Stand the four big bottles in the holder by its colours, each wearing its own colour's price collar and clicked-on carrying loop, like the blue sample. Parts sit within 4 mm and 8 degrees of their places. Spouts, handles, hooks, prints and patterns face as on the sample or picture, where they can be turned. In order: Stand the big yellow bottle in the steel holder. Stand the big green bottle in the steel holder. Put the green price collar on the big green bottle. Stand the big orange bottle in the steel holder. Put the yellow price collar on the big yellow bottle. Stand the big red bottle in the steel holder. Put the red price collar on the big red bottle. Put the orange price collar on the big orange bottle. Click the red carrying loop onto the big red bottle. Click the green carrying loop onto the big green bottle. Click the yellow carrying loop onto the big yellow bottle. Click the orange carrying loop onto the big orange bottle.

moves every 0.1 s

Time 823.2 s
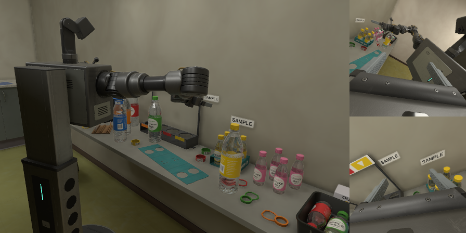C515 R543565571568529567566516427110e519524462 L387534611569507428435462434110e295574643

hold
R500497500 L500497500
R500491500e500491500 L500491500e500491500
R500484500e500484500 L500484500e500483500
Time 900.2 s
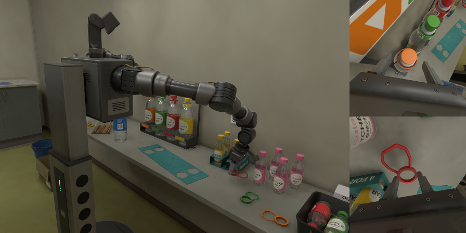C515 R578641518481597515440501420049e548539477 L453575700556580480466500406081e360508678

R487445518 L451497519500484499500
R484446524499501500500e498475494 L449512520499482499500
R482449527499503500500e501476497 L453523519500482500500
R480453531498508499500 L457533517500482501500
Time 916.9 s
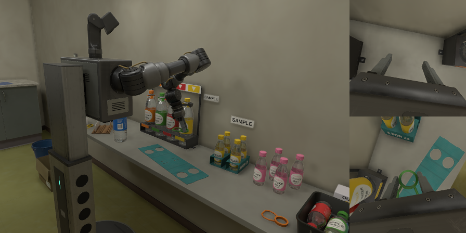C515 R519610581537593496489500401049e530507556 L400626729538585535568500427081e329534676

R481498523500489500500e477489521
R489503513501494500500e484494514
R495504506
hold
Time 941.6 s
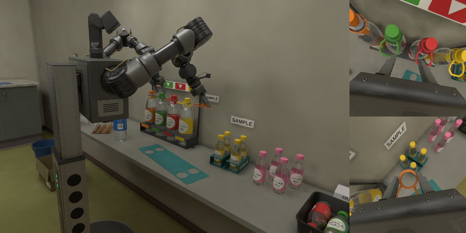C515 R548566568557582510517500401049e523478512 L479568653531588537577500436060e416477659

R472468546501492498500
R473470544501492498500
R476475539501494498500
R480482532501496498500e474487522
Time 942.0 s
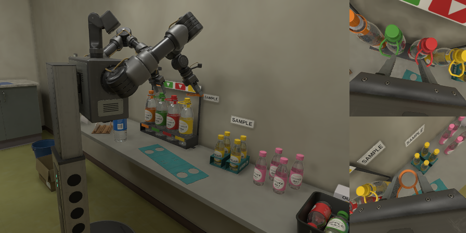C515 R538555585558580516526500403049e514472522 L479568653531588537577500436060e416477659

R486491523500497499500e476488518
R491498515500498499500e483492513
Re492497507
R499501502
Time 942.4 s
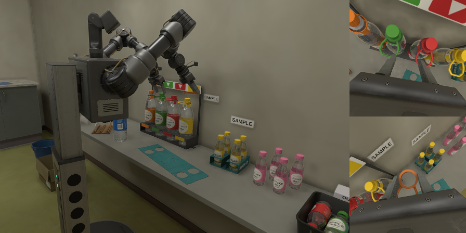C515 R535554591559579517528500404049e507468528 L479568653531588537577500436060e416477659

hold
hold
hold
B500500503
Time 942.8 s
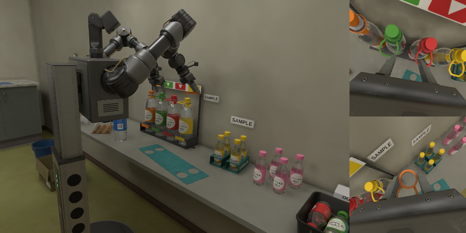C515 R535554591559579517528500404049e507468528 L479568653531588537577500436060e416477659

B500500512
B500500524
R499500501 L499500501 B500500537
R498500502 B500500548
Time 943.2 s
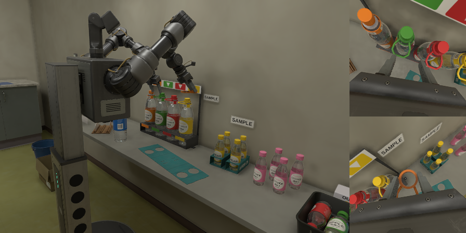C515 R530554602557579522536500407049e507468535 L469568660527588539582500443060e407477660

R497499503 L497500502 B500500558
B500500567
B500500572
B500500575
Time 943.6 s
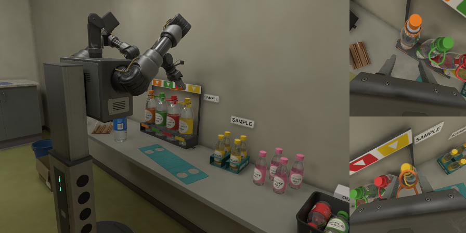C515 R512554628551579533554500416049e503468557 L440568672519588544592500461060e381477660

B500500576
B500500575
R500500500 B500500572
B500500567
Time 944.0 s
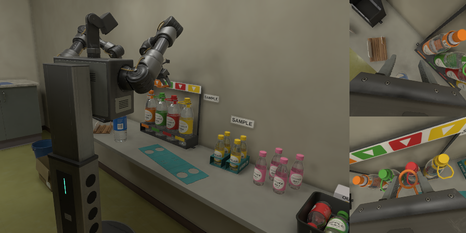C515 R487554652543579543571500430049e494468581 L407568678509588547598500482060e353477653

L500500499 B500500560
B500500551
B500500541
R502500498 B500500529
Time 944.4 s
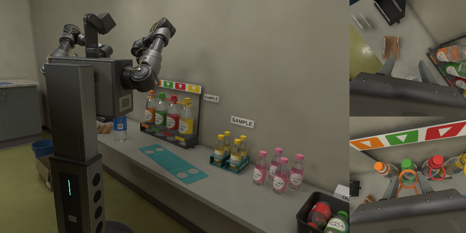C515 R468554663536579549581500441049e485468596 L386568678502588548600500497060e333477645

L502499500 B500500516
R503500499 L503499500
hold
L502500500
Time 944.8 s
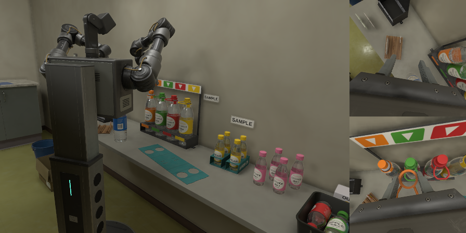C515 R467554664535579550582500443049e484468598 L384568678501588548600500498060e331477643

hold
hold
hold
hold
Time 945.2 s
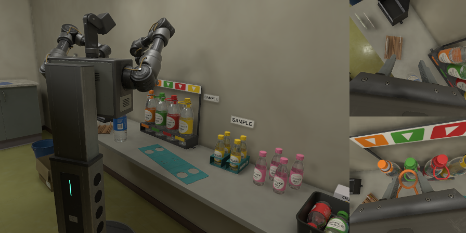C515 R467554664535579550582500442049e484468598 L384568678501588548600500498060e331477643

hold
R498497509503499498500
R495494520506498496500
R491494534509497495500
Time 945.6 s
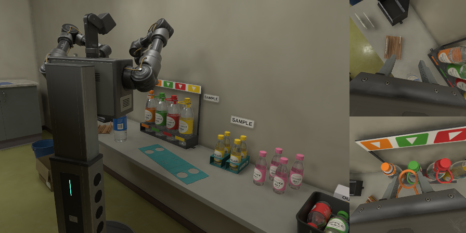C515 R466553669537576554583500444049e481469599 L384568678501588548600500498060e331477643

R488497544510496495500
R486504551506496497500
R485510552501495499500
R486515546497495502500e488531522
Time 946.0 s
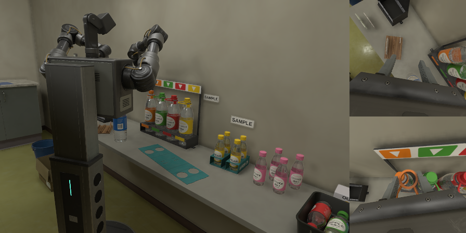C515 R461555689537571560586499448049e474477607 L384568678501588548600500498060e331477643

R487518536494496504500e493531519
R491517524493497505500
R494513515493498504500
R497509507496498503500
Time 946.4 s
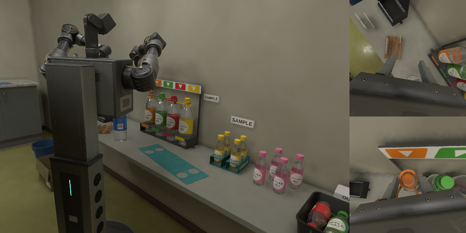C515 R458561698530578554587500452049e471486613 L384568678501588548600500498060e331477643

R498506503497499502500
R500503501
hold
hold
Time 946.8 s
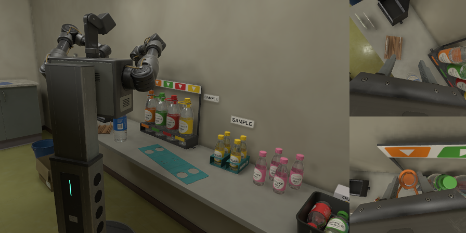C515 R458562699529580553588500452049e471488614 L384568678501588548600500498060e331477643

hold
R499506501
R499513503500501499500
R499516503
R500514502
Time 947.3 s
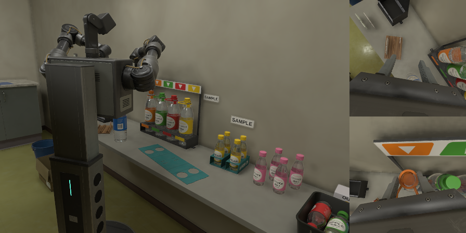C515 R458566700530580553587500451049e469491615 L384568678501588548600500498060e331477643

R500510500
R500508499
R500506500e504509504
R500506500e505510504
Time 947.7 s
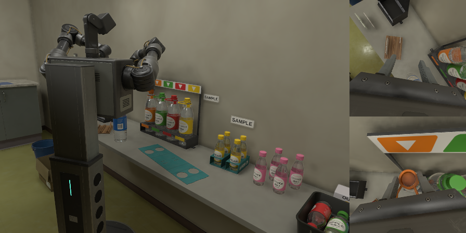C515 R458569700530580553587500451049e470494616 L384568678501588548600500498060e331477643

hold
hold
hold
hold
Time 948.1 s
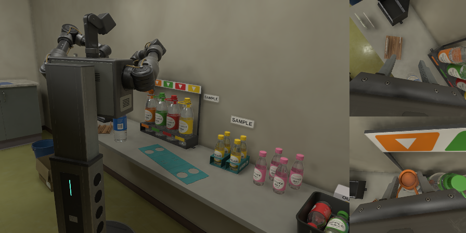C515 R458571700530580553587500451049e471495617 L384568678501588548600500498060e331477643

hold
R500508500
R500516500
R500517500
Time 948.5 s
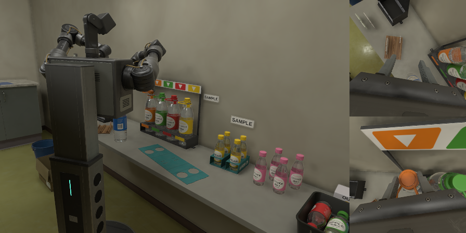C515 R458573700530580553587500451049e471497617 L384568678501588548600500498060e331477643

R500510500501500500510
R500504500501500500508
R500501499
hold
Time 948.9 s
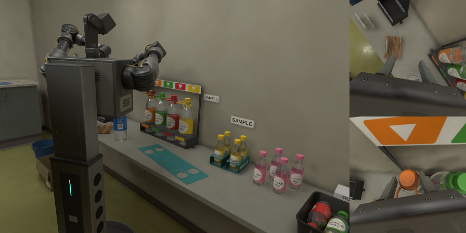C515 R458576700530579553587500451058e472499618 L384568678501588548600500498060e331477643

R500499500
R501495501
R501490502
R501491501
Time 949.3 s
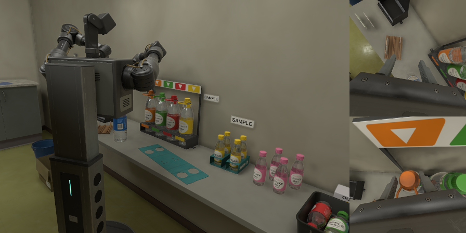C515 R458575700530579553587500451057e472498618 L384568678501588548600500498060e331477643

R500495500
hold
R500500500499500500485
hold
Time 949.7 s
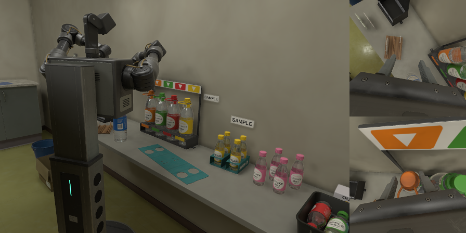C515 R458573700530579553587500451057e471497617 L384568678501588548600500498060e331477643

hold
hold
R500500500
R500504500
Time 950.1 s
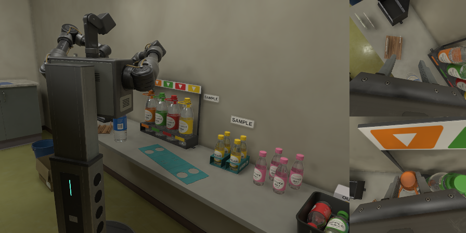C515 R458573700530580553587500451042e471497617 L384568678501588548600500498060e331477643

R500508500
R500512500
R500515500
R500519500
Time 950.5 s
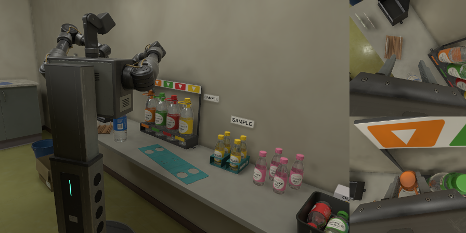C515 R458575700530578554587500451042e471499618 L384567677501588548600500498060e331477643

R500521500
R500522500
hold
R502503506500500500500
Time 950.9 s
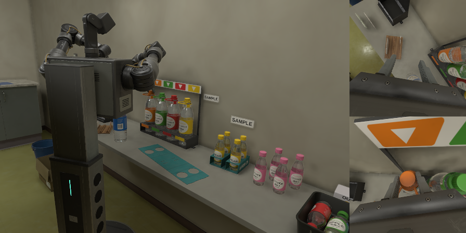C515 R458575700531577555587500451042e471499618 L384567677501588548600500498060e331477643

hold
hold
hold
R500504500499500501500 L500500500
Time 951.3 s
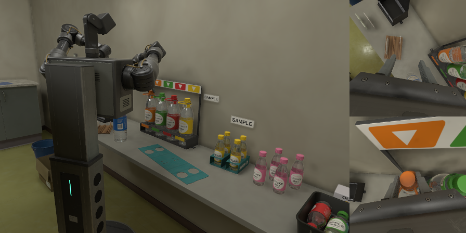C515 R458575701531577555587500451042e471499618 L384568678501588548600500498060e331477643

R501503500
R501502501
hold
R500502501
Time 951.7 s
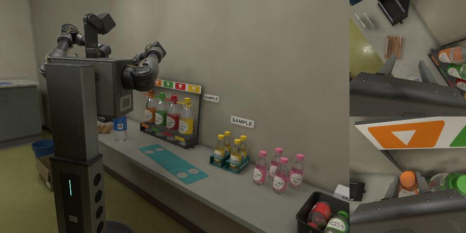C515 R458575701531578555587500451042e471499618 L384568678501588548600500498060e331477643

hold
R500495500
R500485500
R500474493499500501500
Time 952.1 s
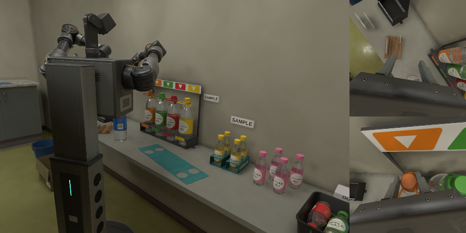C515 R458572701531578555587500451042e471497617 L384568678501588548600500498060e331477643

R499467481497499501515
R498468466496499502500
R498472454495498502518
R498481447495498502500e524470481
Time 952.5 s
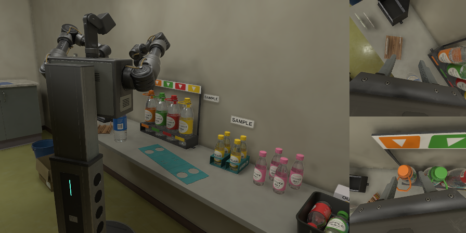C515 R457560687528581552588500453060e477486612 L384568678501588548600500498060e331477643

R497489445496498502500e518468479
R496498443497499502500e513470479
R496504443497499501500e511478483
R494510443e506484487
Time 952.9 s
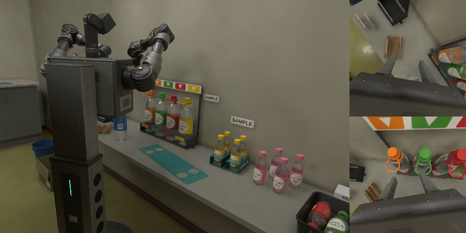C515 R454559665525583549589500455060e483475604 L384568678501588548600500498060e331477643

R494514444499498500500e497482487
R495517450e491485490
R496517459500499500500e490491495
R497515471
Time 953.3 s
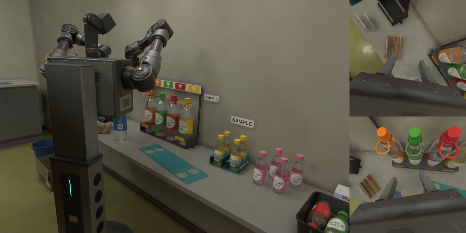C515 R452565647524583550590501456060e481470600 L384568678501588548600500498060e331477643

R498513482
R499509492
R500505497
R501501499500499499500
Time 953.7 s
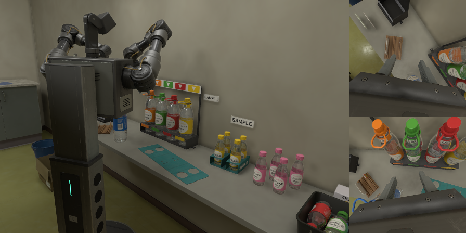C515 R451568644524583550590501456060e480470601 L384568678501588548600500498060e331477643

hold
R500500500500500500500
hold
R500500500
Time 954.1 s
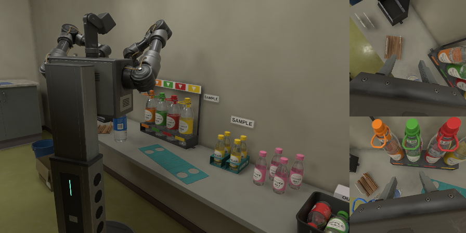C515 R451568644524583550590500457060e480470601 L384568678501588548600500498060e331477643

hold
hold
hold
hold
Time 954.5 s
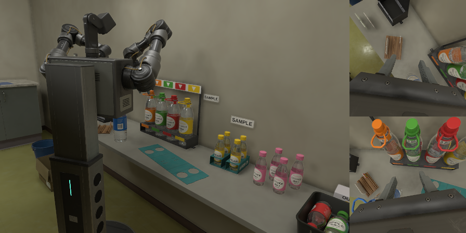C515 R451568644524583550590500457060e480470601 L384568678501588548600500498060e331477643

hold
hold
hold
hold
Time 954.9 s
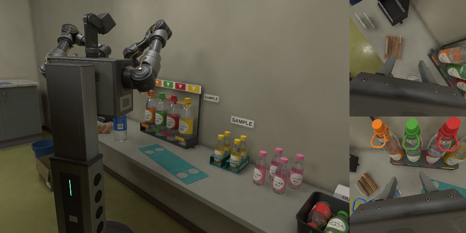C515 R451568644524583550590500457060e480470601 L384568678501588548600500498060e331477643

done
